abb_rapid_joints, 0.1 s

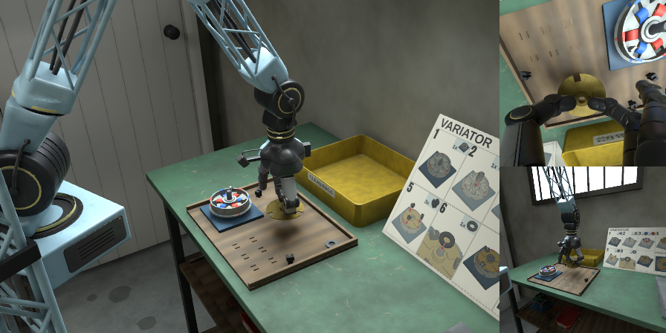R joints 48 27 17 125 -12 30 -72, 495 -279 79, 2 3 -100, 65 76 3, 17, tips 0 -23 158, 30 100 173, 0 18 160, -30 99 175. Torso joints 465. Camera -338 -911 759, 66 58 -48, 62 -78 -9
MoveAbsJ [48.3,26.5,17.2,125.3,-11.8,29.7,-72.2], vmax, fine, tool0;
g_MoveTo 17.1;
Set_thumb [0.0,-22.6,158.3];
Set_index [30.3,100.2,173.3];
Set_middle [0.0,17.9,160.4];
Set_ring [-30.3,99.0,174.5];
Set_torso [465.5];

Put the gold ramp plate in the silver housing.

MoveAbsJ [44.3,21.4,18.4,129.4,-10.8,30.8,-68.1], vmax, fine, tool0;
g_MoveTo 2.2;
Set_thumb [0.0,-18.1,155.8];
Set_index [30.3,95.3,175.6];
Set_middle [0.0,10.7,156.8];
Set_ring [-30.3,95.8,175.9];
